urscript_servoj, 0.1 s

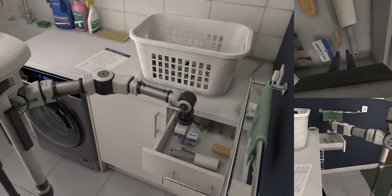R joints 41 90 92 50 -90 -88 0, 527 -624 80, 3 0 -100, -100 0 -3, 18. Torso joints 587. Camera -216 -797 906, 71 34 -62, 42 -91 0
servoj([0.7148, 1.5747, 1.6119, 0.8650, -1.5734, -1.5378, -0.0071])
rq_move(213)
set_torso([0.587])

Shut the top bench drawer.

servoj([0.7095, 1.6556, 1.6588, 1.0531, -1.5039, -1.5260, -0.1757])
rq_move(192)
set_torso([0.586])
